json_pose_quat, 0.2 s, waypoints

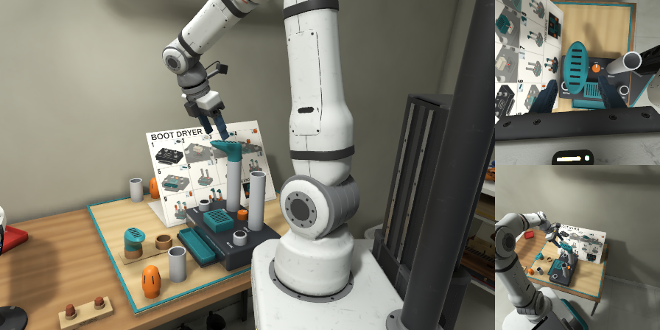R 258 -357 325, -35 -28 -89, -62 79 0, 62. Base. Camera 228 565 574, -6 -94 -35, -100 5 3
{"arm": {"position": [0.258, -0.357, 0.325], "rotation": [0.218, 0.318, -0.920, 0.074], "gripper": 0.062}, "base": [0.000, 0.000, 0.000]}

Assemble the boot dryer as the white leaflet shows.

{"arm": {"position": [0.285, -0.334, 0.313], "rotation": [0.221, 0.390, -0.889, 0.094]}}
